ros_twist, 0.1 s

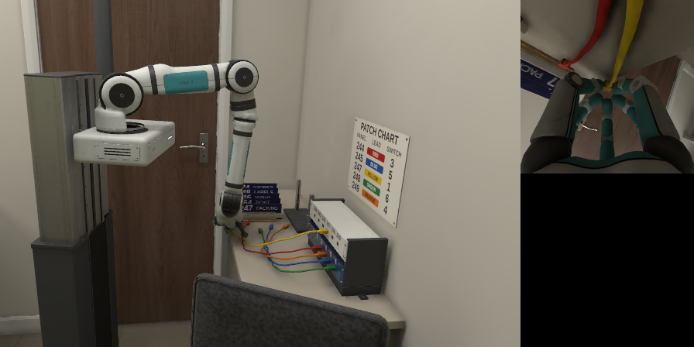R 346 315 27, -13 76 -64, -96 7 27, 18, tips 0 -21 145, 18 -2 143, 9 12 142, -9 12 142, -14 -5 142. Base. Camera 500 -1167 651, -2 96 -27, 100 4 5

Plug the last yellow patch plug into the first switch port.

twist: {linear: {x: 0.000, y: 0.000, z: 0.000}, angular: {x: 0.00, y: 0.00, z: 0.00}}
gripper: {position: 0.000}
thumb: {thumb_x: 0.000, thumb_y: 0.000, thumb_z: 0.000}
index: {index_x: -0.013, index_y: 0.006, index_z: -0.009}
middle: {middle_x: -0.014, middle_y: -0.015, middle_z: -0.002}
ring: {ring_x: 0.000, ring_y: 0.000, ring_z: 0.000}
little: {little_x: 0.000, little_y: 0.000, little_z: 0.000}
cmd_vel: {linear: {x: 0.000, y: 0.000}, angular: {z: 0.00}}
